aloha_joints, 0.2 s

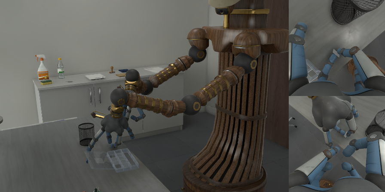R joints 11 60 -57 88 50 -73 157, 817 189 100, 40 56 -72, 1 -79 -61, 15, tips 0 0 179, 35 0 132, 0 34 132, -35 0 132. L joints 10 62 -8 49 30 -107 104, 912 234 22, 6 -36 -93, 16 -92 36, 8, tips 0 15 178, 122 0 174, 0 -13 176, -123 0 174. Torso joints 124. Camera 1344 1606 667, -40 -88 -27, -91 42 -3
[0.171, 1.091, -0.145, 0.855, 0.521, -1.868, 1.811, 0.04, 0.000, 0.015, 0.178, 0.122, 0.000, 0.174, 0.000, -0.013, 0.176, -0.123, 0.000, 0.174, 0.189, 1.043, -1.003, 1.541, 0.880, -1.275, 2.741, 0.08, 0.000, 0.000, 0.179, 0.035, 0.000, 0.132, 0.000, 0.034, 0.132, -0.035, 0.000, 0.132, 0.124]

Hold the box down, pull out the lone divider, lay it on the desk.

[0.187, 1.105, -0.173, 0.861, 0.551, -1.881, 1.825, 0.09, 0.000, 0.018, 0.178, 0.140, 0.000, 0.162, 0.000, -0.018, 0.178, -0.138, 0.000, 0.164, 0.189, 1.042, -1.003, 1.542, 0.880, -1.275, 2.741, 0.07, 0.000, 0.000, 0.178, 0.035, 0.000, 0.132, 0.000, 0.034, 0.132, -0.035, 0.000, 0.132, 0.124]
